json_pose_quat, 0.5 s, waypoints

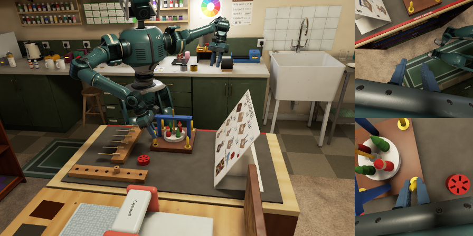R 537 -197 92, 24 29 -92, 76 -65 -1, 13. L 401 272 330, 8 -31 -95, -97 -26 0, 32. Base. Camera 1513 -604 734, -77 43 -47, 50 86 -5
{"right": {"position": [0.537, -0.197, 0.092], "rotation": [0.084, -0.891, -0.412, -0.175], "gripper": 0.013}, "left": {"position": [0.401, 0.272, 0.330], "rotation": [0.098, 0.782, -0.602, 0.127], "gripper": 0.032}, "base": [0.000, 0.000, 0.000]}

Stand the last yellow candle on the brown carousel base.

{"right": {"position": [0.537, -0.197, 0.079], "rotation": [0.080, -0.891, -0.412, -0.170], "gripper": 0.009}}
